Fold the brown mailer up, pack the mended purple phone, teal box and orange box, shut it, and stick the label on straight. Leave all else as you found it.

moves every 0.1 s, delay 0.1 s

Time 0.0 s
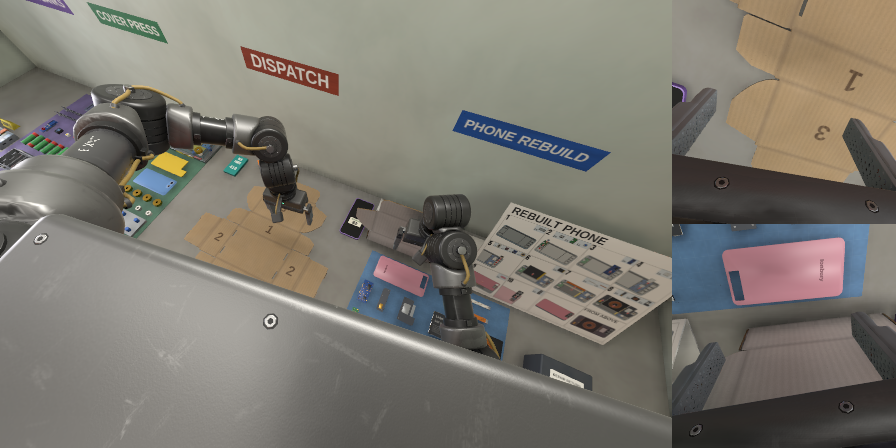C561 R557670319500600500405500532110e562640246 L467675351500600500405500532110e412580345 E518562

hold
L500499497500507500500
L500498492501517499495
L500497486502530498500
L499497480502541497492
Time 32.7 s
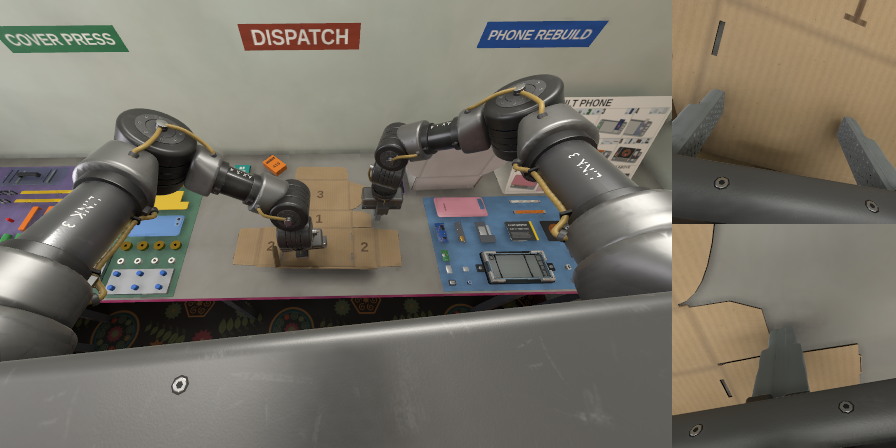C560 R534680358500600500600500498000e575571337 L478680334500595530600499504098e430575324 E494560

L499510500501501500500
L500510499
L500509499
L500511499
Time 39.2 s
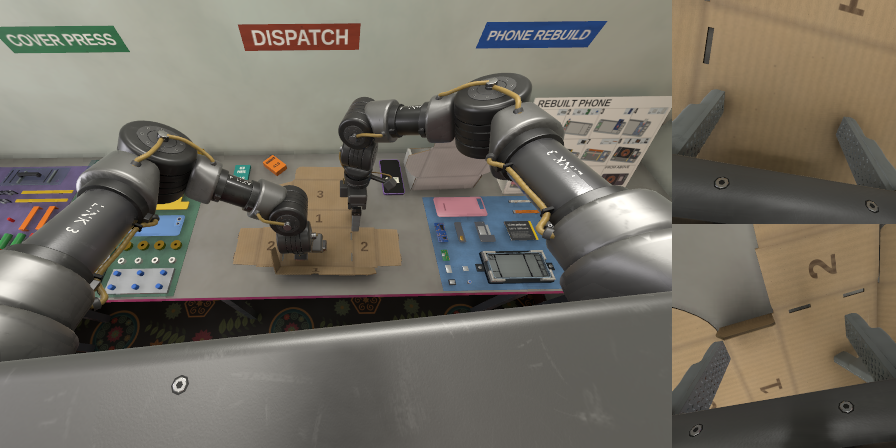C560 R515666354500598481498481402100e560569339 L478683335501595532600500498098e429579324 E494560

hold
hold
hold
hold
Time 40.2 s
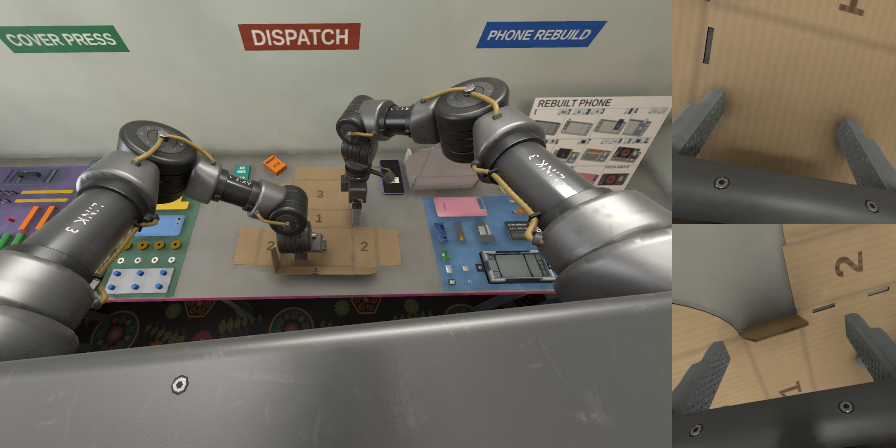C560 R516669359500598480498480402100e555571338 L478683335501595532600500498098e429578324 E494560

hold
R500515500
R500526498
R500525494
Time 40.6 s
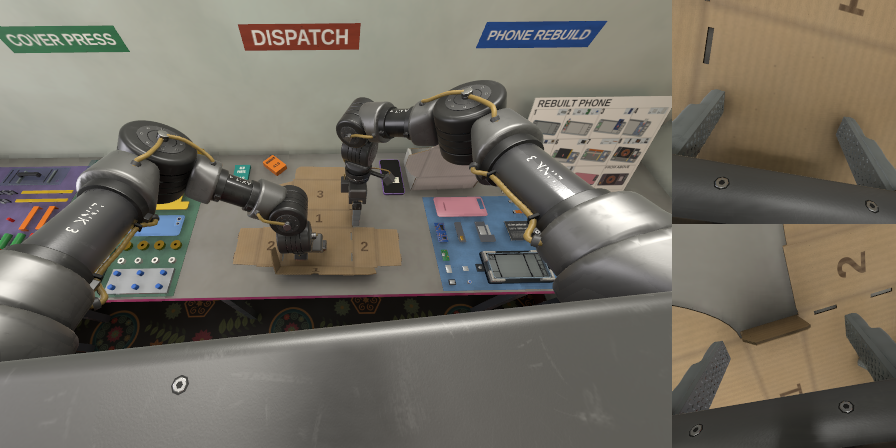C560 R516672359500598480498480402100e554571338 L478683335501595533600500498098e429578324 E494560

R500510492
R500496490
R500489488
R500486486
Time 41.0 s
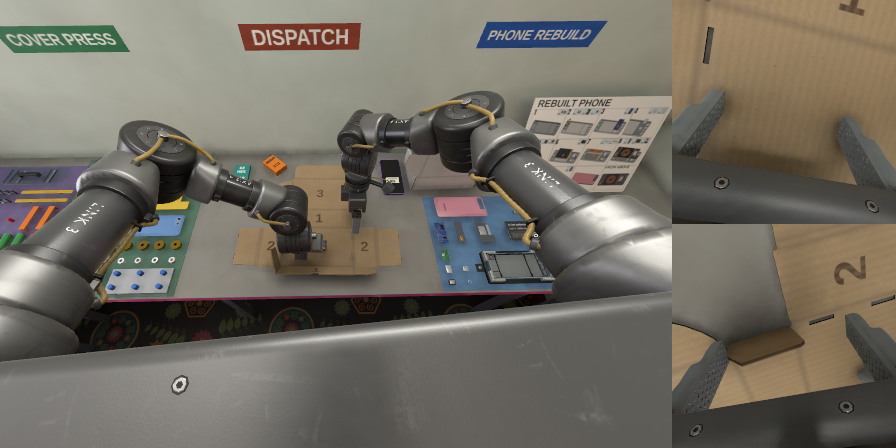C560 R516675355500598481498481402101e555575337 L478683335501595532600500498098e429578324 E494560

R500487482
R500487479 L500514500
R500503506500500500500 L500501503500500500500
R500510512
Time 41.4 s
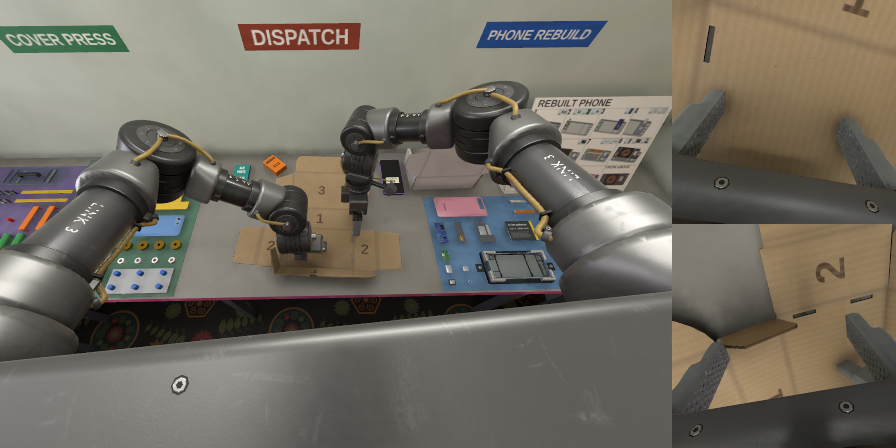C560 R516668350500598482498482402101e562572338 L478683334501595532600500496098e429578324 E494560

hold
hold
hold
R501486500 L500503499
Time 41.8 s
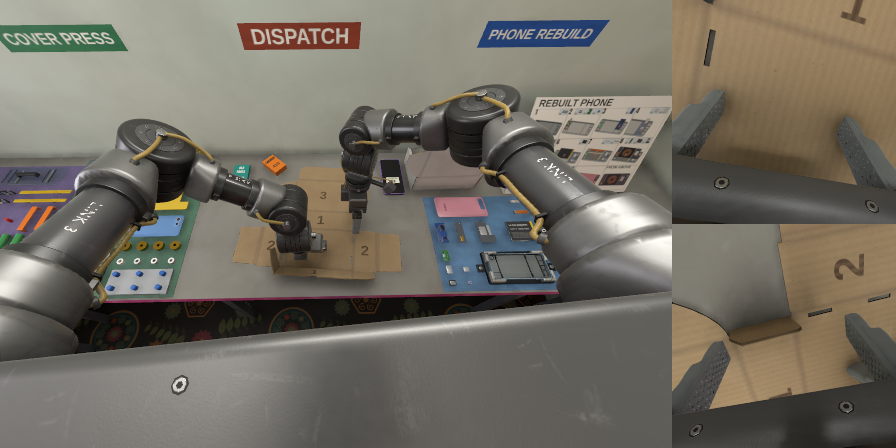C560 R516671353500598482498482402100e560573337 L478682334501595532600500497098e429578323 E494560

R501474499500500501478 L500505499
R504468486500501502500 L500506500
R508474468501502504460 L500508500
R511483455501503506460e550496498
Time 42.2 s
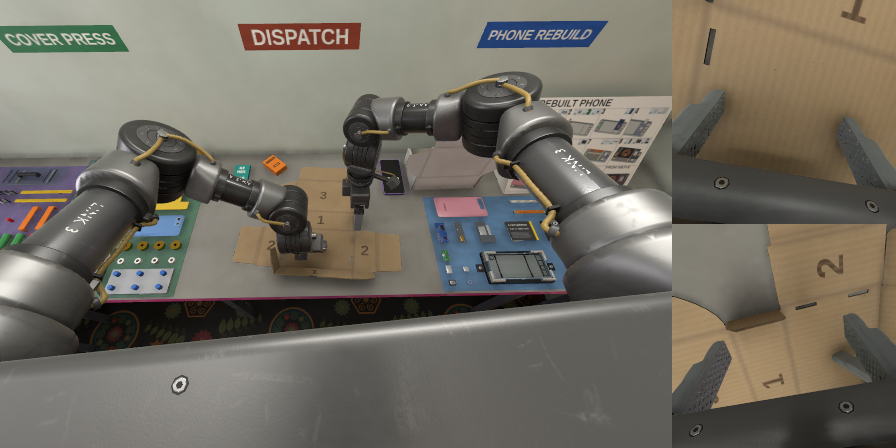C560 R517663350498598482497482402091e565568338 L479683334501595532600500497098e429578324 E494560

R512491451502503507460 L500509500
R511496450501503507462 L500510500
R510498449501503507460
R510499445501503507470
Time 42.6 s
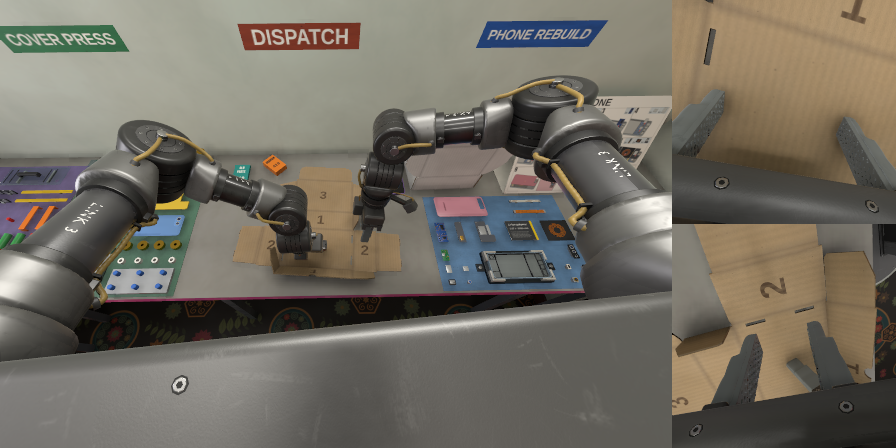C560 R520658331489598486495485401033e582568337 L478683335501595532600500497098e429578324 E494560

R510500441501503507480
R507503438500502506500e517516490
R503509439500501504495
R500524449499500503500
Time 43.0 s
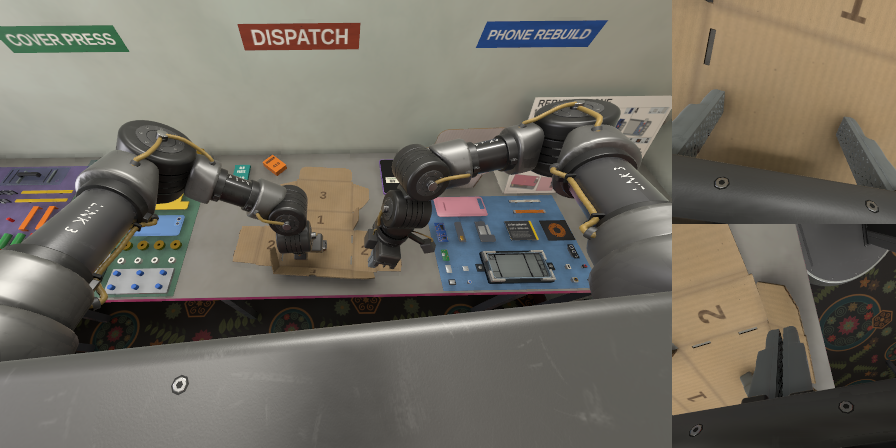C560 R523659308480597488493486401000e593575333 L478683335501595532600500497098e429578324 E494560

R499539462
R500545480
R500540496500500500500
R501527518503500500500
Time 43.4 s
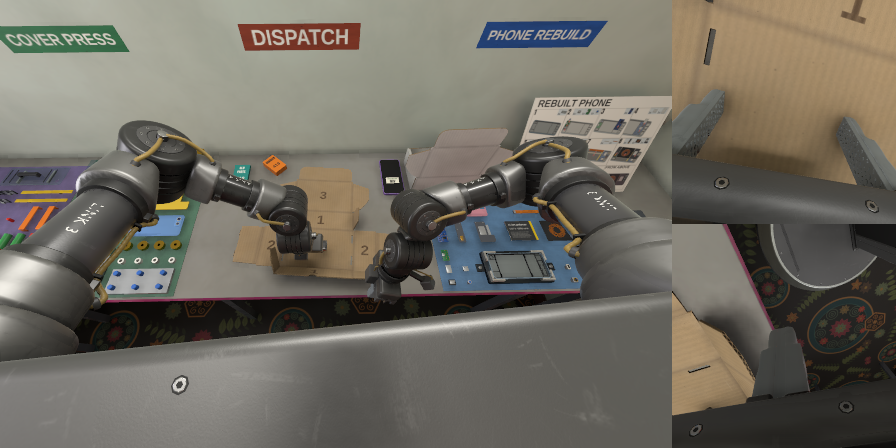C560 R523672295479597487493486401000e593588327 L478683335501595532600500497098e429578324 E494560

R501516534507500500500
R501508544510500500500
R500504546511500499500e500491505
R495502548
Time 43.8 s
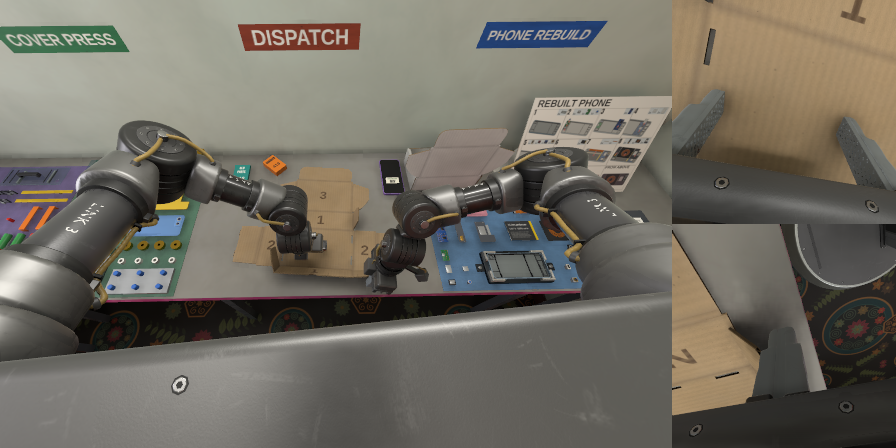C560 R524678306479598496493494400000e595592325 L478683335501595533600500497098e429579324 E494560

R487505551
R472507542500500500500
R458507527
R452506506
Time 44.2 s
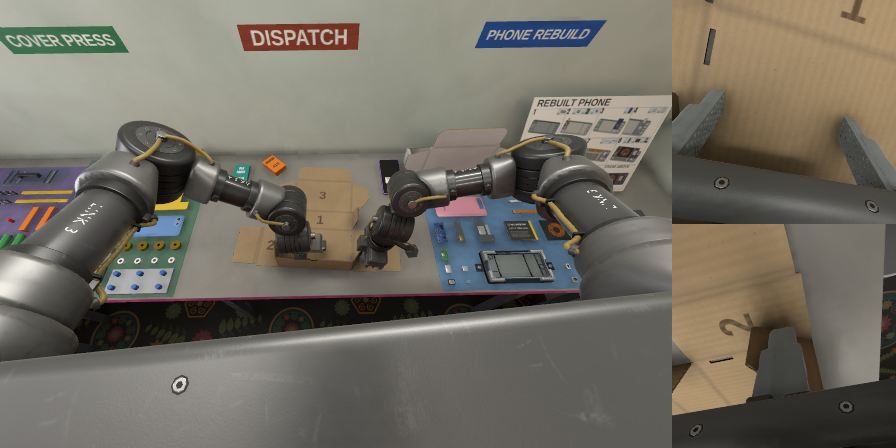C560 R518678323479598501493500400000e591588328 L478683334501595533600500497098e428578324 E494560

R457500494499500499520
R478488506497500497500e469489510
R501476527494500494540e483470515
R516470541493500492530e492462516
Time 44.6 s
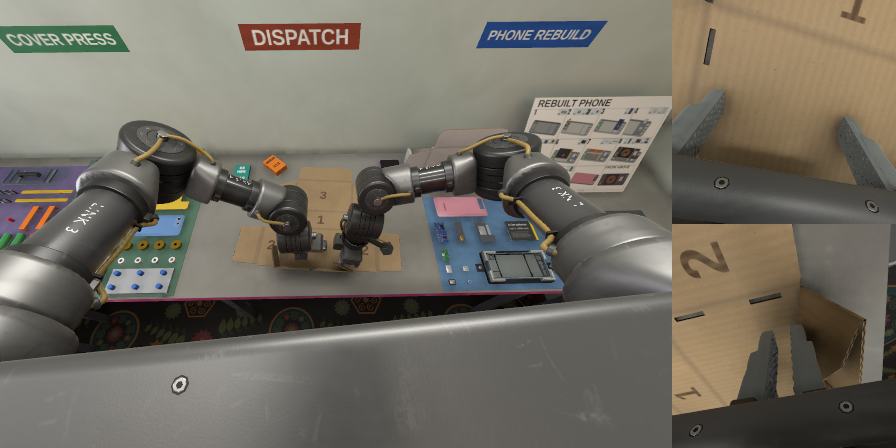C560 R506676325482598499493498400020e576589331 L479683335501595533600500497098e429578324 E494560

R518473539492499491539
R516478534493499492500
R514482533493499492533e486474508
R514491535493499493500e482476507
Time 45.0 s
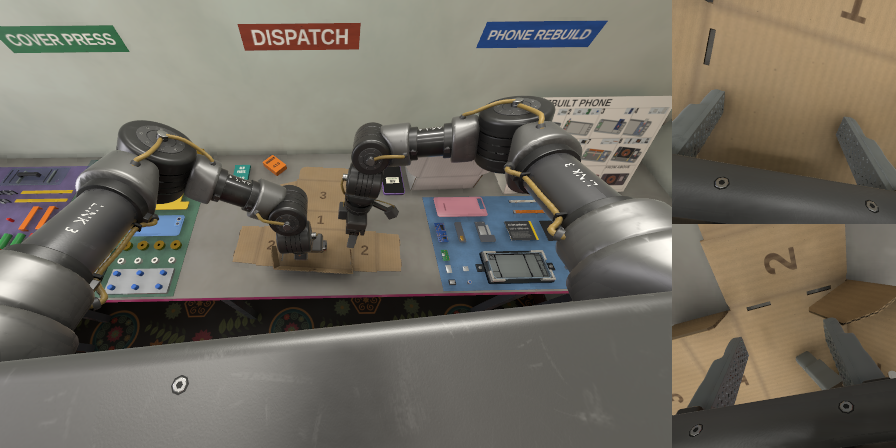C560 R512666338492599490493489401073e573576336 L479683335501595532600500497098e429578324 E494560

R512500539493499494519e473478506
R510510539494500497500e474489503
R506514533495500499500
R503512520
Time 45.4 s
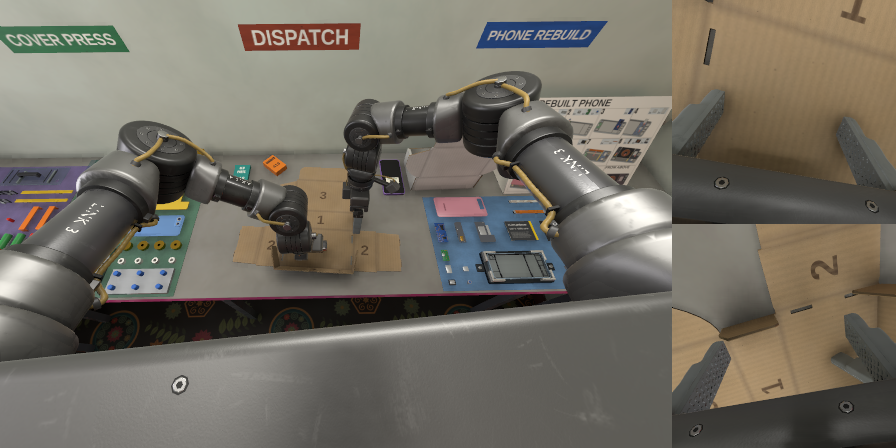C560 R517666352498598481493481402099e565568339 L479683335501595532600500497098e429578324 E494560

R501506510
R500502503
hold
hold
